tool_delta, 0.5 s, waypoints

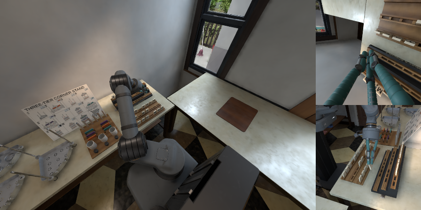R -113 669 745, 41 77 49, 20 44 -87, 10. Base. Camera 824, 0 76 65, 100 0 0

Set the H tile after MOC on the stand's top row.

R467391513508489510498 B500500500
